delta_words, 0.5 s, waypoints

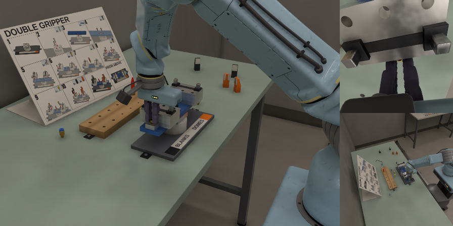R -41 448 858, 0 100 0, 89 0 -46, 8. Base. Camera 549, 1 45 89, 100 -2 0

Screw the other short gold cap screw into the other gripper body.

R left 3 down 2 away 1 cw 8 open 15
